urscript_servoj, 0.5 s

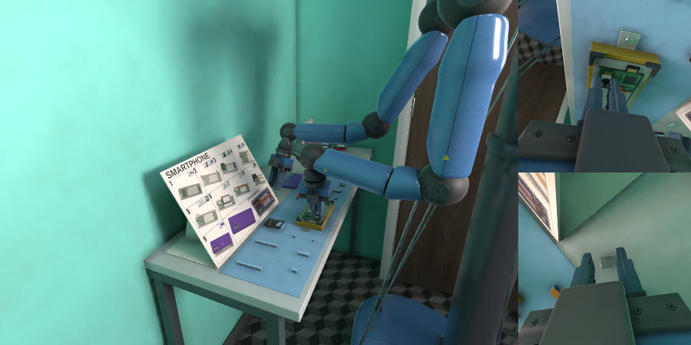R joints -4 19 72 17 -78 -56, 593 -114 822, 20 31 -93, 85 -52 1, 32. L joints -15 -6 105 18 -95 104, 380 64 831, -2 -31 -95, 100 -7 0, 11. Torso joints 731. Base. Camera 210 917 1309, 37 -85 -36, -92 -38 -5
servoj([-0.0694, 0.3307, 1.2509, 0.3051, -1.3626, -0.9817]) # right
rq_move(169) # right
servoj([-0.2656, -0.1116, 1.8378, 0.3092, -1.6577, 1.8084]) # left
rq_move(225) # left
set_torso([0.731])
set_base([0.000, 0.000, 0.0000])

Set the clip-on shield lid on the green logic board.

servoj([-0.0630, 0.3412, 1.1516, 0.3239, -1.2828, -1.0249]) # right
servoj([-0.2652, -0.1110, 1.8317, 0.3088, -1.6524, 1.8061]) # left
rq_move(238) # left
set_base([0.000, 0.000, 0.0001])
